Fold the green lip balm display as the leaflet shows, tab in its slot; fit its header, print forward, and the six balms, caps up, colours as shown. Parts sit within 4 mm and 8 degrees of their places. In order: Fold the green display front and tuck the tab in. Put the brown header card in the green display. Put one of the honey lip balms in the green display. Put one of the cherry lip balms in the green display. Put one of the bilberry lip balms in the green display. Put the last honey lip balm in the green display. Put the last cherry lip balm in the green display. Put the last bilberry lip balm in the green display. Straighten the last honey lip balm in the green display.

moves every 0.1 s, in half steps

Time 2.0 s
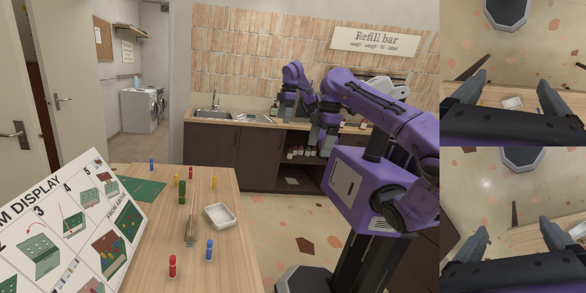C521 R577550486500600500496500400094e632534537 L586557411500600500495500400094e622536343

hold
R500496500 L500496500
R500488500e500488500 L500488500e500488500
R500474500e500474500 L500474500e500474500
R500458500e500458500 L500458500e500458500
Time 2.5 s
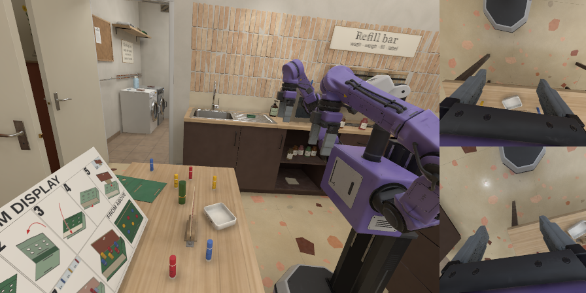C521 R577549486500600500496500400094e632532537 L586556411500600500495500400094e622534343

R502444500e502448496 L500446500e502448502
R502436500e503442492 L500436500e505442505
R500440500e503442494 L500438500e502444504
R500444500e502446498 L502442500e500446502
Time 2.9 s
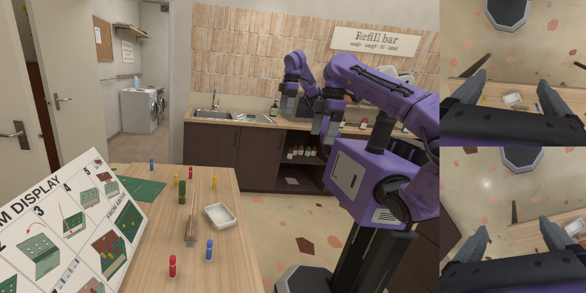C521 R577539486500600500496500400094e632523536 L586546411500600500495500400094e623525344

R500448500e500446500 L502448500e500448500
R500446500e500448500 L500448500e500448500
R500450500e500448502 L500450500e500448498
R500448500e498448502 L500448500e500448498
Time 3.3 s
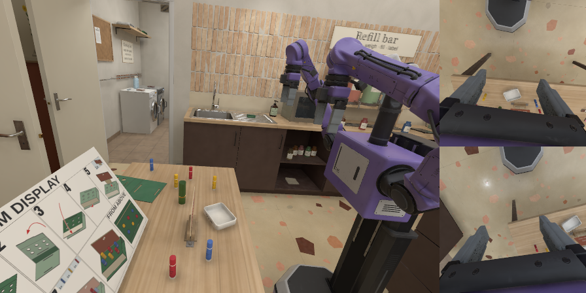C521 R577530486500600500496500400094e632514536 L586537411500600500495500400094e623516344

R500446500e500446500 L500446500e500446500
R500446500e500446500 L500446500e500446500
R500446500e500446500 L500446500e500446500
R500448500e500446500 L502448500e500446500
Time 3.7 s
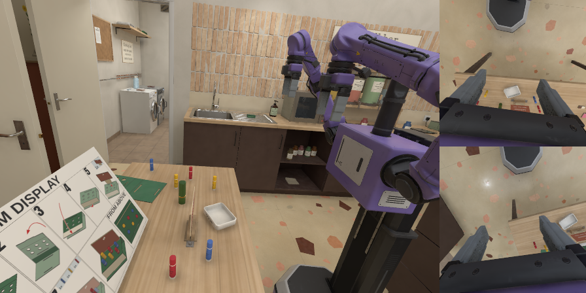C521 R577520486500600500496500400094e632505536 L586528411500600500495500400094e623507344

R500448500e500448502 L500448500e500448498
R500448500e500448502 L500448500e500448500
R500452500e498450504 L500452500e498450498
R500462500e495458509 L500462500e495456495
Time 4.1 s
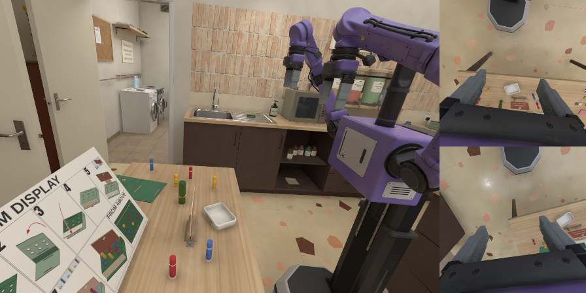C521 R577512486500600500496500400094e632496536 L586519411500600500495500400094e623498344

R500478500e495474509 L500478500e495472495
hold
hold
hold
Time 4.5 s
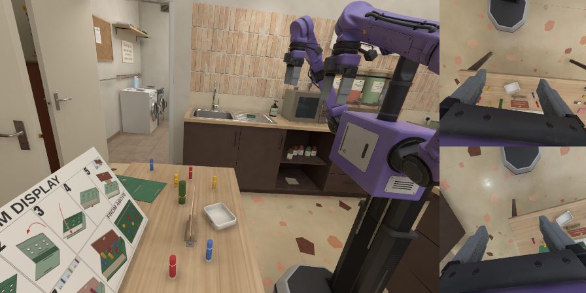C521 R577509486500600500496500400094e631493537 L586516411500600500495500400094e622494343

hold
hold
B500500502
B500500512
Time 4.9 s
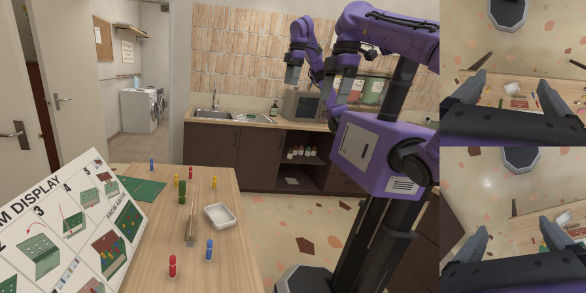C521 R577509486500600500496500400094e631493537 L586516411500600500496500400094e622494343

B500500529
B500500546
L501500494 B500500559
R501498492 B500500566
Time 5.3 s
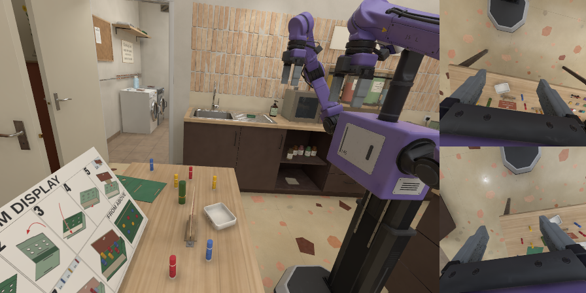C521 R571509472500600500510500401094e620493531 L591516399500600500510500401094e634494338

B500500568
B500500564
R500500502 B500500554
B500500539
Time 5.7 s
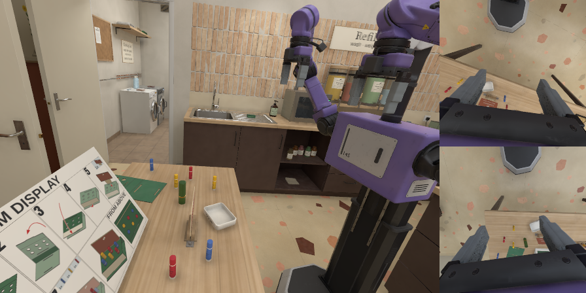C521 R567509453500600500527500404094e604493520 L600516385500600500527500404094e653495332

R498500504 B500500522
B502500507
R499500506 B508500498
R498500504 B516500495
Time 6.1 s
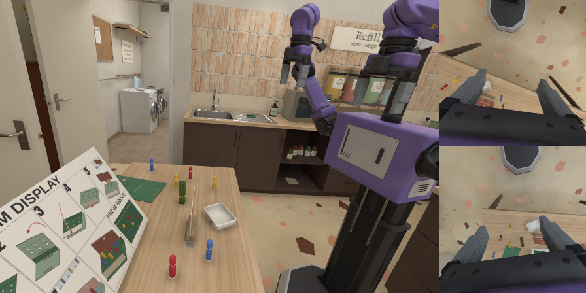C521 R565509451500600500530500404094e600493517 L600516384499600500529500404094e656495331

B524500495
L490502497 B533500494
B541500493
B548500492
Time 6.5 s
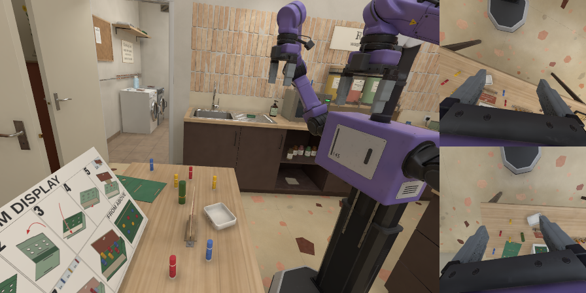C521 R551509448500600500528500404094e588493514 L584516381499600500528500404094e642494328

B554499491
B559499490
B564499490
B568499490
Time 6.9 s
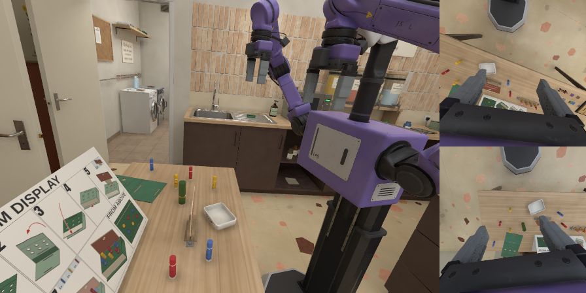C521 R526509445500600500525500403094e567493510 L557516376500600500525500403094e615494322

B571499489
B572499490
B572499489
B572499489
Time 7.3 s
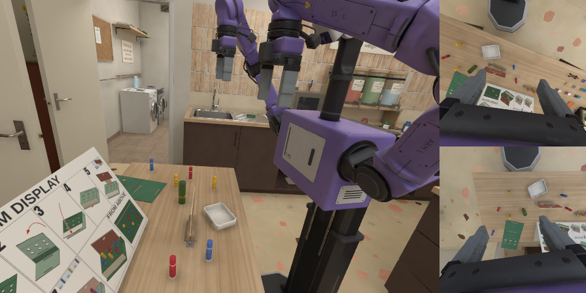C521 R497509441500600500522500402094e540493505 L525516371500600500521500402094e582494315

B570499489
B568499490
B564500490
B559500491
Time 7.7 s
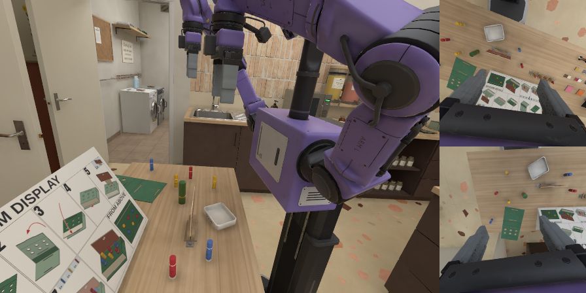C521 R469509438500600500519500402094e515493501 L496516368500600500519500402094e550494310

B553500491
B548500491
B541500493
B533500494
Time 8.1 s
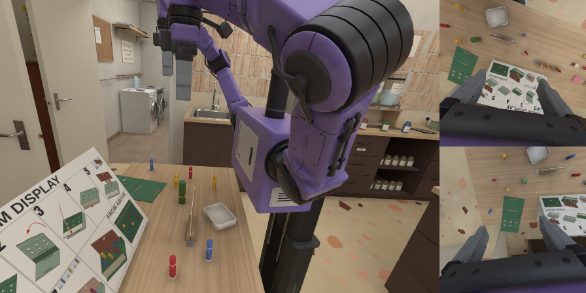C521 R451509437500600500517500401094e496493498 L476516366500600500516500401094e527494307

B524500496
B516500497
hold
hold
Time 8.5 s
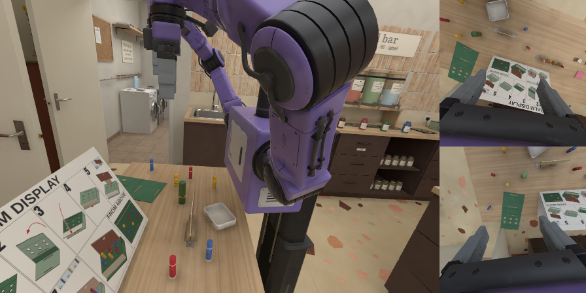C521 R445509437500600500516500401094e490493498 L470516366500600500516500401094e519494306

hold
hold
hold
hold
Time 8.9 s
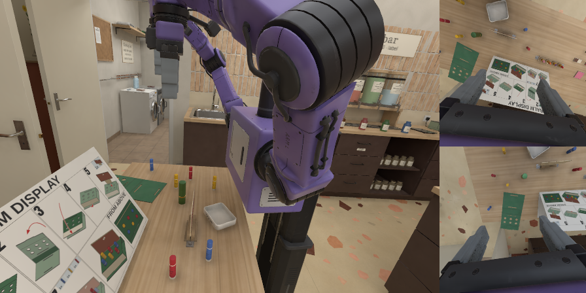C521 R446509437500600500516500401094e490493498 L471516366500600500516500401094e519494306

R488540516500500500487
R482578534500502500475
R475610547e464572573
R470618554500502500487e466580572
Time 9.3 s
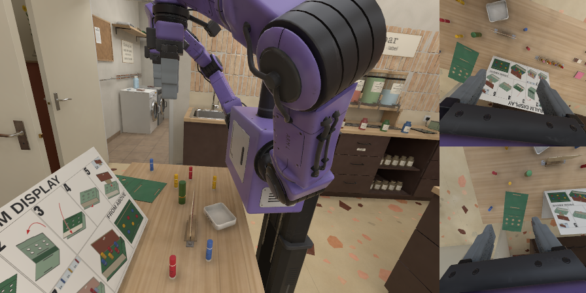C521 R443522442500600500515500401057e487499505 L471516366500600500516500401094e519494306

R468620552500502500500e472582568
R468620550500502500490e481580563
R471618548500502500500e487578558
R474618549500502500492e492578553
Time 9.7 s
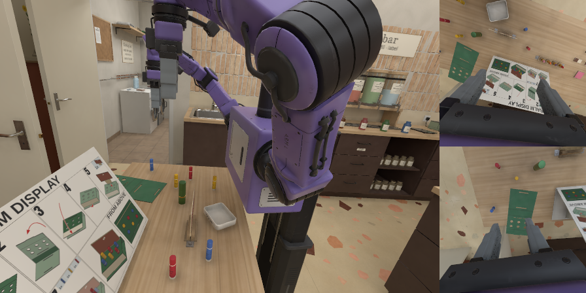C521 R438542451500600500514500401038e482513516 L471516366500600500516500401094e519494306

R472618550e496578549
R470620552500502500497e501576544
R470620552500502500500e505576540
R472618550
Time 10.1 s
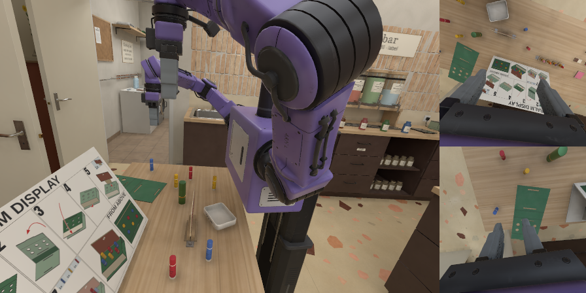C521 R433563460500600500513500401035e482526524 L471516366500600500516500401094e519494306

R472618550500502500500
R472618550500504500500
R472618550
R470618550
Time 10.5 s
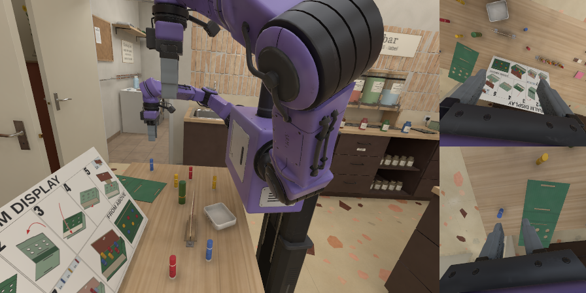C521 R428583468501600500511500401035e484536529 L471516366500600500516500401094e519494306

R470618550500502502500
R470616550
R475602545500502502500
R480582537
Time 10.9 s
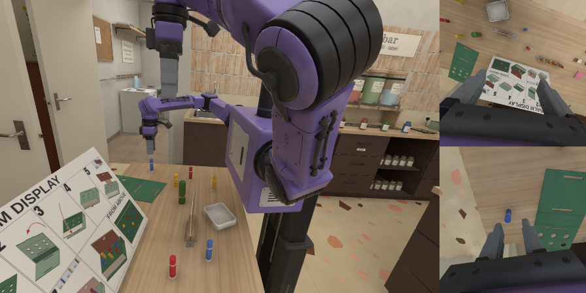C521 R423602476501600500510500401035e486543531 L471516366500600500516500401094e519494306

R486552522
hold
hold
hold
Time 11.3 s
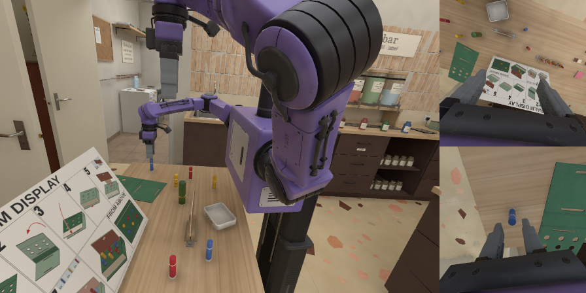C521 R422607478500600500510500401035e486544531 L471516366500600500516500401094e519494306

hold
hold
R502518502e500514502
R504536504e502514502
R506548503e500518502
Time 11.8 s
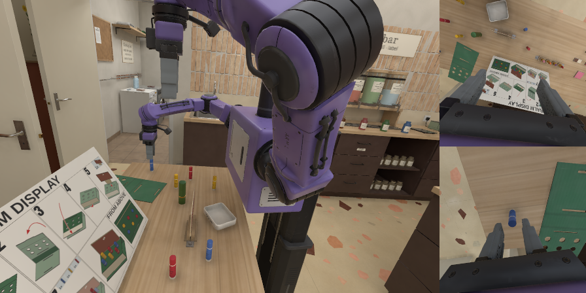C521 R422609479500600500510500400035e486546531 L471516366500600500516500401094e519494306

R504542502500500500491e500508500
R502528500e498508500
R500514500e498502498
hold
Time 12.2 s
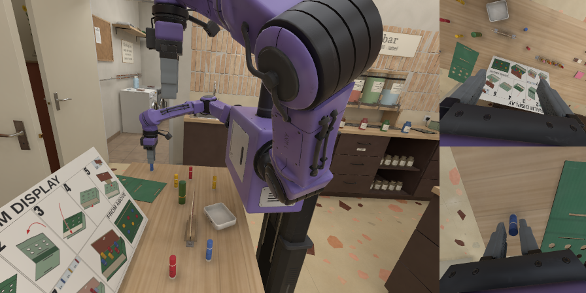C521 R422615479500600500510500400026e486547531 L471516366500600500516500401094e519494306

hold
hold
R500500500500500500474
hold
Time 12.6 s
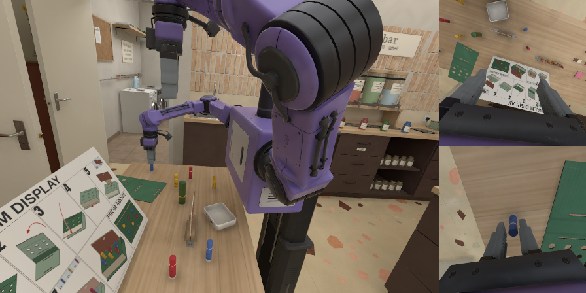C521 R422615479500600500510500400018e486547531 L471516366500600500516500401094e519494306

hold
hold
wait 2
R488472501
R472452505
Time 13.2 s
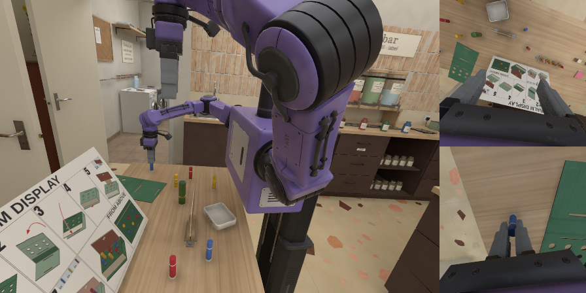C521 R422615479500600500510500400015e486547531 L471516366500600500516500401094e519494306

R441458513
R419488517
R427518514
R453534510
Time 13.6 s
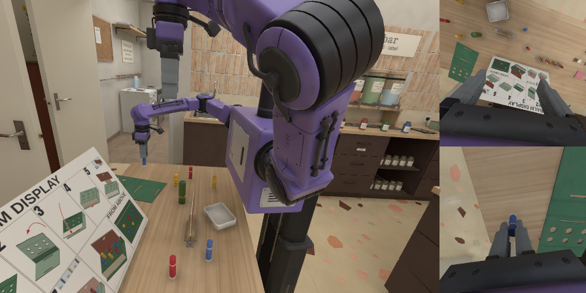C521 R411610481501600500510500400015e480544527 L471516366500600500516500401094e519494306

R480534504
R496524502
R502514500
hold
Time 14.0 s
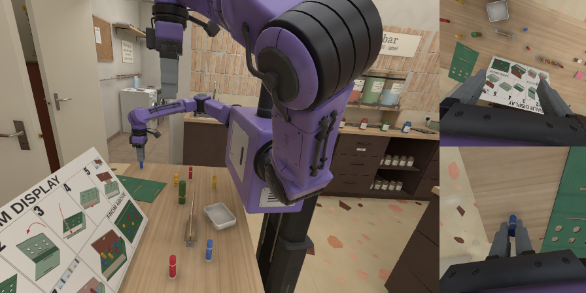C521 R409615482500600500510500400015e478545526 L471516366500600500516500401094e519494306

hold
hold
R500502500500500500519
hold
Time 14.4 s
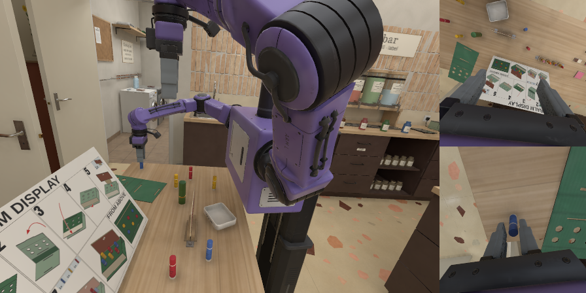C521 R409615482500600500510500400034e478545526 L471516366500600500516500401094e519494306

hold
hold
R498482498500504500504 L495518513500502500492
R496450496500510500500e500494500 L486554536500506500500
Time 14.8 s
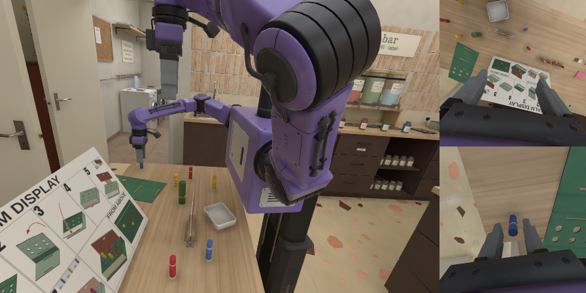C521 R408614482500600500509500400038e478545526 L470517367500600500515500401086e519495306

R485438492500528500520 L479586559500508498488
R472456483500552498500 L474602571500510498500
R459480477500574498519 L471608576502510498492
R452496471500588498500 L471610576502510500500
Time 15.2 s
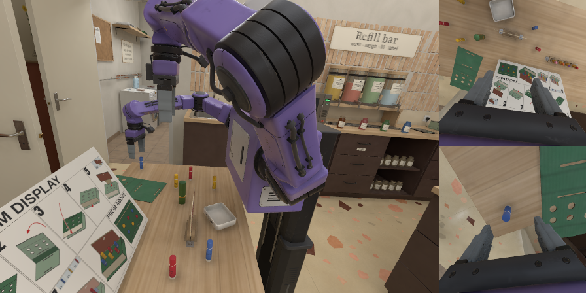C521 R404607479501600500478500403077e475542523 L466534379501600499510499400070e509498308

R452498467500592498512 L471610576502510500492
R452500467500594498500e456488453 L475608575502510500500
R452500467500594498505 L475608575502510500494
R452502469500594498500 L473608578502510500500
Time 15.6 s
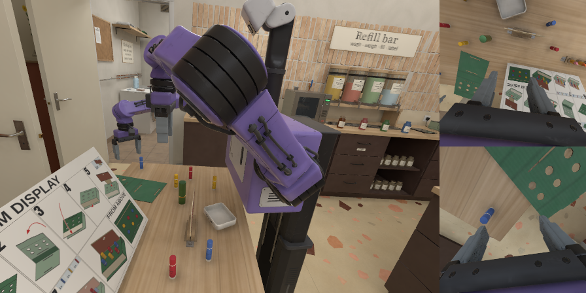C521 R395607473503600499429501429094e467539515 L461553391502600499504499400056e497503315

R450502470500592500500 L471608576502510500496
R450502470500592500500e466492450 L471610576502510500500
R454508469498586500500 L473610576502510500500
R461520474498574500500 L473610576502510500500
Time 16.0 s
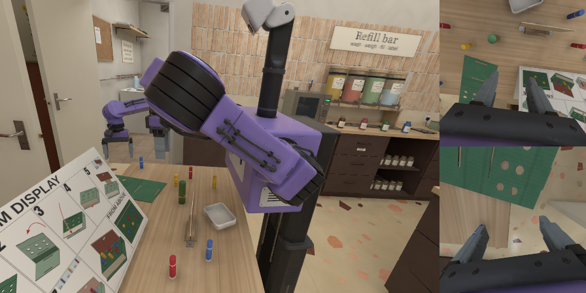C521 R387608468503600497403502475094e461537506 L456571404503600499498499400052e486509325

R472538481498556500500 L473608576502512500500
R482558488500534500500 L471608576502512500500
R491568493500518500500 L471610576500510500500
R496566496e491534491 L471610576500510500500
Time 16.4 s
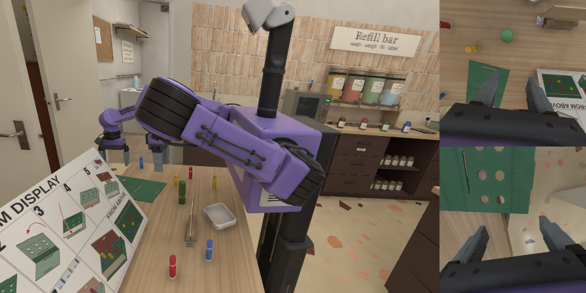C521 R384618466502600497400502495094e457540500 L451590417504600499492499400052e477519337

R500550500e496528498 L471610576500510500500
Re498514500 L473608576502510500500
R500510500 L474608571502510502500
L477606563502510502500
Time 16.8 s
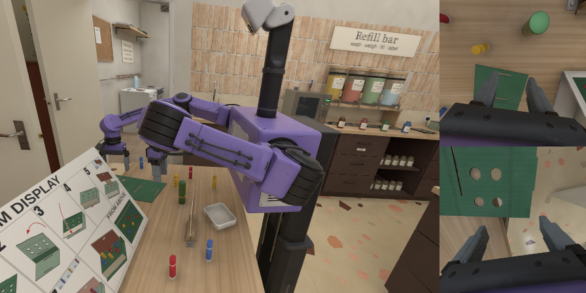C521 R384623466502600496400502496094e457543500 L447608429505600499486500401052e472530352

L483596546
L489582525
L493556511
R502498500 L498532500
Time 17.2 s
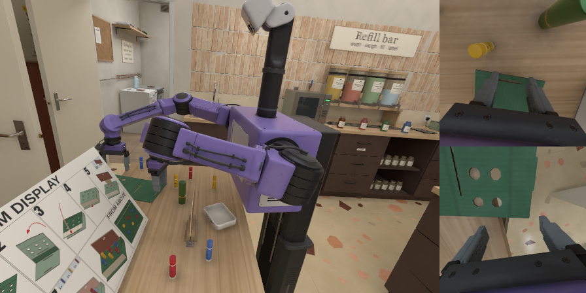C521 R384623466502600496400502496094e457543500 L445621434504600499484500401052e471540359

hold
hold
L500500500
hold
R500502500 L500502500
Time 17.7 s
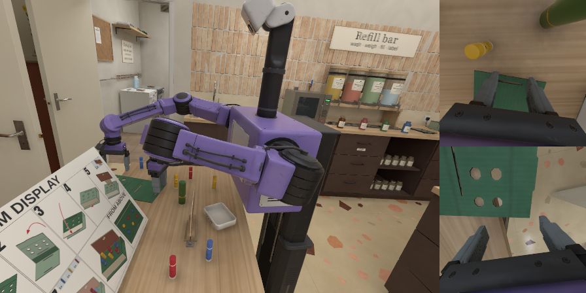C521 R384623466502600497400502495094e457543500 L445622434504600499484500401052e470541359

R504512498 L500512502
R507524495 L502526504
R509528495 L502532504
R508524497 L502534504
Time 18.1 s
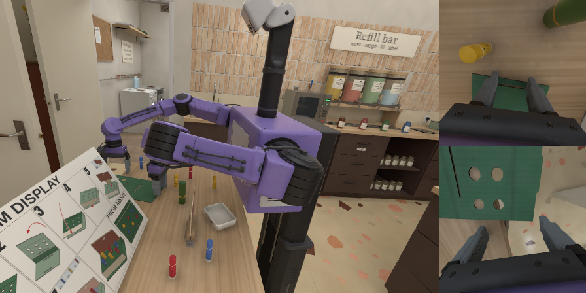C521 R385626466502600497400502495094e457544500 L445626435504600499484500401052e470543360

R506520497 L500530502
R508518499 L500524500
R510514499 L500524498
R508510501
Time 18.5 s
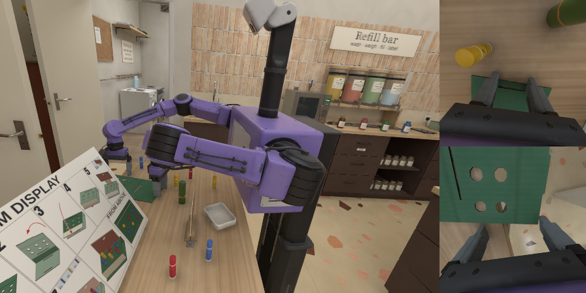C521 R387628465501600497400501496094e457545500 L445627435502600500484500401052e470544361

R506506501
R508504499498500498500 L500524498
R508498499488500497500
R508490497473502497500
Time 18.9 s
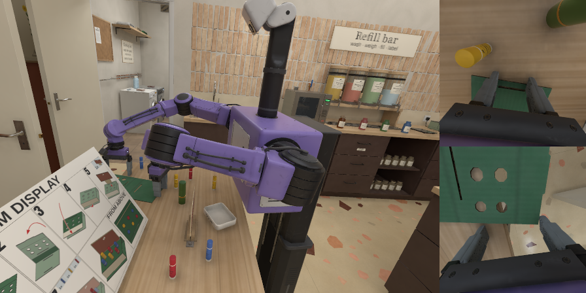C521 R387628465501600493400501496094e457544502 L445627435503600500484500401052e470544361

R507484493457506497500e526520547 L500524498500500498497
R509480491445510498500e535526558
R511476489439514499500e542532564
R513470488437514499500 L498524498
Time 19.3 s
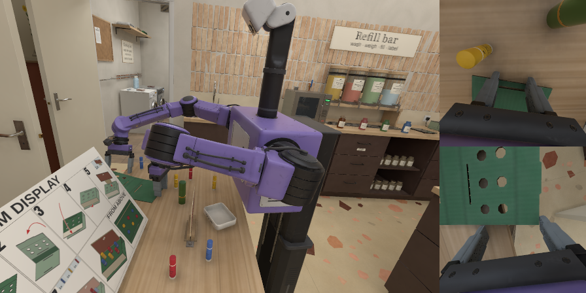C521 R388624464499593463400500504094e463548510 L446627435503600500483500401049e470544361

R515462486436514499500
R518452486436512501500
R526442485434508504500
R534432484434504504500
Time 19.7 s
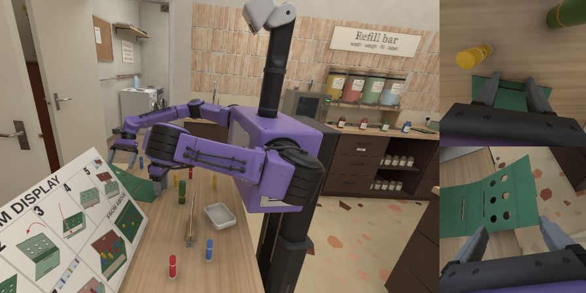C521 R390615462492573432401500511094e471552520 L446627435503600500483500401049e470544361

R545428485436500503500
R554428484440498503500 L496524496500498498500
R562434483444500504500
R564440482450500504492
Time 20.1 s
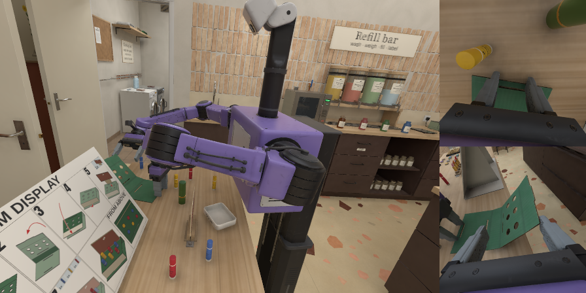C521 R400603459489545412401500512094e481554528 L446627435503600500483500401049e470544361

R555446486460504499500
R541452489469504496484
R521462492479506492500
R505472495489506491460
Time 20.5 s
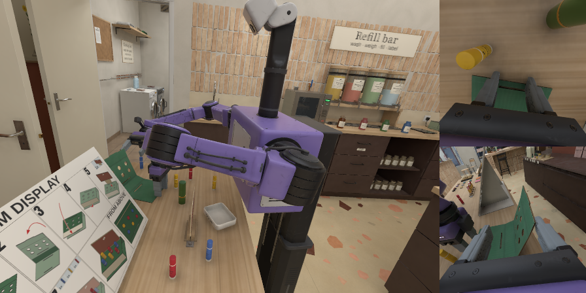C521 R407595457487530406401504515064e490554533 L446627435502600500483500401049e470544361

R496484498495504493460
R496494500498500496486
hold
R496502500500500498465
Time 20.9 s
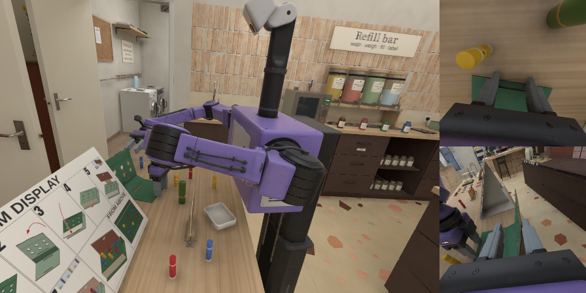C521 R407593457486529405402507516021e490554534 L446627435503600500483500401049e470544361

hold
hold
hold
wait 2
R506500499501498522500
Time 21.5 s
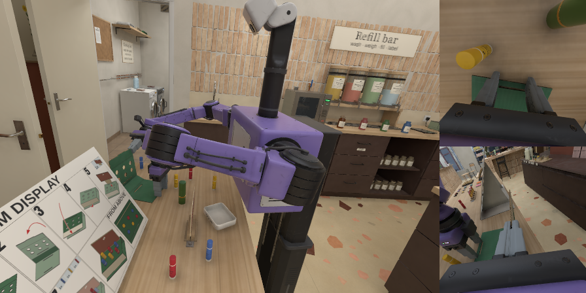C521 R407593457486529405402507517002e491554534 L446627435503600500483500401049e470544361

R516498500499498544500
R524496499499498561500
R526496499495498565500
R526498499494496567500
